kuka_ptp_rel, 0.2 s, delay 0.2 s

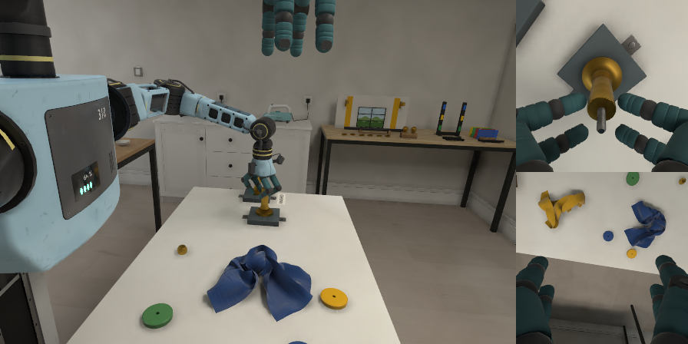R joints 156 21 -120 77 148 -106 -43, 396 -112 502, 0 0 -100, 0 100 0, 112, tips 19 -66 131, 19 66 131, -19 66 131, -19 -66 131. L joints 101 82 -116 102 -92 75 -35, 423 433 80, 0 0 -100, 58 -81 0, 27, tips 19 21 109, 19 -21 109, -19 -21 109, -19 21 109. Torso joints 691. Base. Camera 331 -474 475, 8 94 -32, 100 -8 3

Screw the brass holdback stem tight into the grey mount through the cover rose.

L: PTP_REL {A1 -1.18, A2 -1.66, A3 1.20, A4 -1.98, A5 0.53, A6 0.00, A7 24.58}
L: GRIP(26.6)
